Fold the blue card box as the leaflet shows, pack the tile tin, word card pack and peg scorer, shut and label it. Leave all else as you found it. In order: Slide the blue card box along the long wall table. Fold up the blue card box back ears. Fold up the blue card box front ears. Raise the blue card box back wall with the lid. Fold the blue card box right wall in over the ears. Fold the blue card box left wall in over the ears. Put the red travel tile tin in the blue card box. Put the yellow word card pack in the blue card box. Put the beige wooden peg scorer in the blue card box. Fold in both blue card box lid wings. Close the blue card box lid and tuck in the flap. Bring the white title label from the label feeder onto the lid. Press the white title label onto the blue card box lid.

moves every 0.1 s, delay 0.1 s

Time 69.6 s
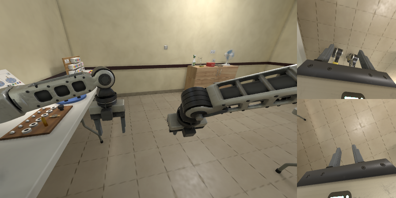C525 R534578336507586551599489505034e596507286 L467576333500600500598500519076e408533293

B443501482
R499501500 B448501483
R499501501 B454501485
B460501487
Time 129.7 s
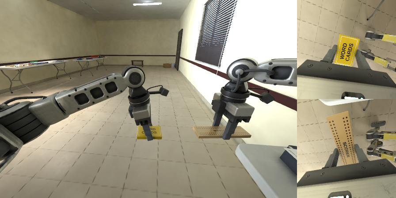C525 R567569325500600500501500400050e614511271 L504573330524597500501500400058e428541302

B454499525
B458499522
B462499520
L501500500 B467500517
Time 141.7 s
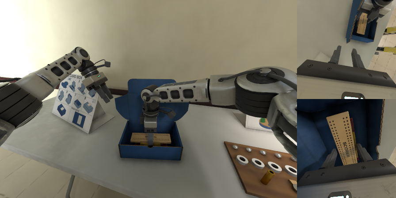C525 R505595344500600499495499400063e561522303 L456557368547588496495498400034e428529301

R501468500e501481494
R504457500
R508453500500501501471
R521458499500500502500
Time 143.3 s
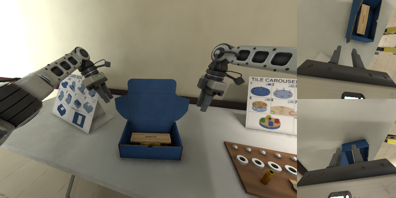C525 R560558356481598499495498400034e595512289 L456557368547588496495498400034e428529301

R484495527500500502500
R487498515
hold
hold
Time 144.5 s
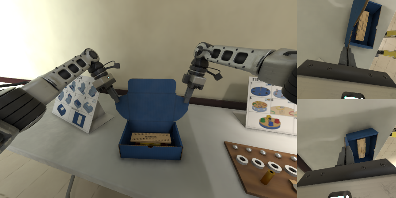C525 R546558363479598499495498400002e581514297 L466559367546588497496498400002e428532302

R499500499500502500500 L500500500500499499500
R499500496500510500500 L500500496500491500500e479507493
R498500492500519500500 L501500492500481500500e464511488
R497500489501527500500 L503501488500473500500
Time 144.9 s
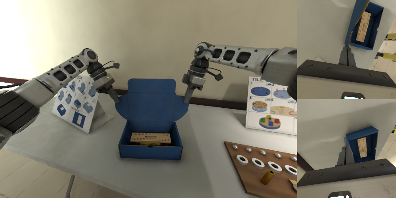C525 R545558362480598501485498401002e582513296 L466559366546589502506499400002e425533301

R495500488501533500500e517485485 L504501485500467500500
R493500486501537500500 L507501483501463500500
R491501485503539500500 L509502482502462499500
R489502484505539501500 L511503482504462498500
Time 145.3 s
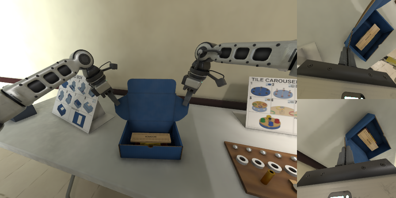C525 R543558357484598514439501421002e590507289 L468558360539588527555501416002e408538293

R487502485506539502500 L513504482506462498500
R486504485507539503500e495476486 L515505483507462496500
R486505486510539504500 L516507483509462495500
R486507485512537505500e490481490 L515509483512465494500
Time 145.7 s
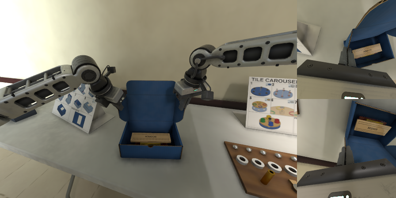C525 R537560349495594534403504476002e591496281 L474560351515581557595504469002e404539291

R487509485515532506500e491486493 L514512484514469492500
R490512485518524505500e493490495 L510514485518477492500
R494515485521514504500e499499500 L506517485520487494500
R497517485521506501500e504510507 L502518486521495496500
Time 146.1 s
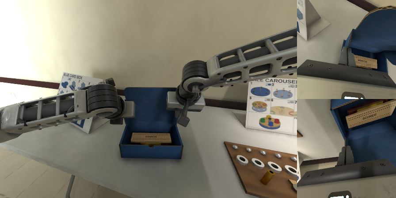C525 R532565342505580560401497512002e588492279 L478566344499560580600497503002e408544293

R499517487520501499500e506519514 L500519487520500498500
R501516489518497497500e504521515 L498518489519504502500
R503515492516492493522e505523515 L496516492517508505500
R503511495511493493500e505521512 L496512495511507505500
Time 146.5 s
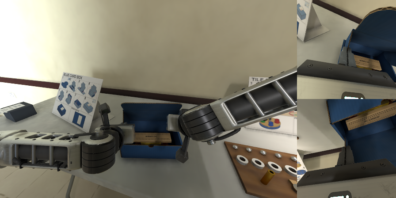C525 R533572337504559581400499506007e591501285 L477573339503535594600498497002e403552289

R501505498504497497500e503510505 L498505498504503503500
hold
L500501500
R500496494 L500501500500500500500
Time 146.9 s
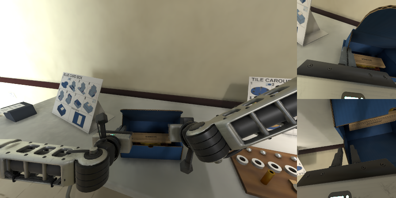C525 R533574336504556583400501503024e591503286 L477574339505531595600501494002e402553288

R499489484500501501500
R507483486494500504500
R519480497484497507476
R520476503477494511500e554511458
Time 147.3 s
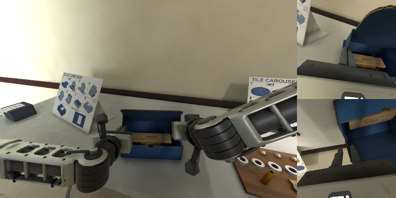C525 R536568331501562579400498503019e595501282 L477574339505531595600502494002e402553288

R512470504474493514500e543524472
R505467504471492514500e524527491
R498466502468491515500e505517506
R489466501466490516500
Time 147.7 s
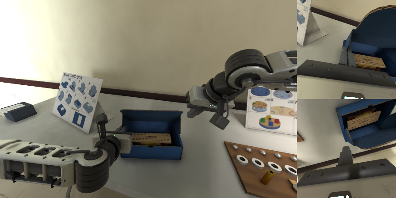C525 R540553334476588541403474498000e613510271 L477574339505531595600502494002e402553288

R477470500466490517500
R467477500469491516500
R459487500476493512500 L500501500
R453494500484495508500
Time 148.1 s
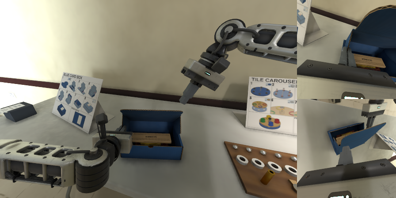C525 R527542334453588495412453502000e600510284 L477574339505531595600502494002e402553288

R449497500492498504500
R447498500
R447501499
R450505498e466494511
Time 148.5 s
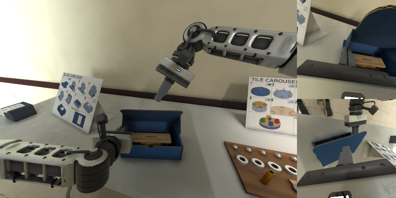C525 R507541333450586488413450504000e588510292 L477574339505530595600502494002e402553288

R457510498e471496508
R468512498
R484508498
hold
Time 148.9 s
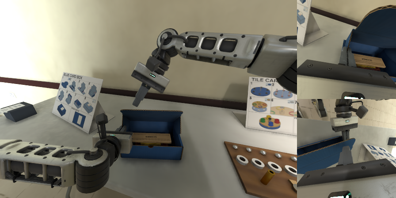C525 R490546332450586488413450504000e574508296 L477574339505530595600502494002e402553288

R500500500
hold
R500503498
R501511490
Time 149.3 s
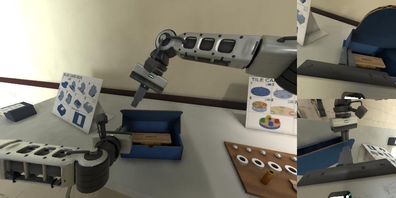C525 R490546332450586488414450504000e575509296 L477574339505530595600502494002e402553288

R501519485
R500523486
R500525489
R500525494
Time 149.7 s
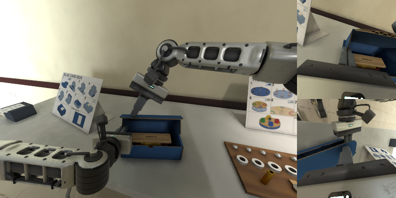C525 R489553327449585489414449504000e579510296 L477575339505529595600502494002e402553288

R501523498
R501522501
R502515503
R505494505
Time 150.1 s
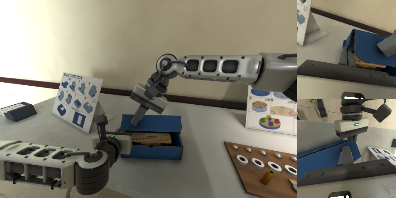C525 R489561327449585489414449504000e580513296 L477575339505530595600502494002e402554288

R510478510501497498500
R515473519505488495500
R516479525509478493500
R516492529511472491500
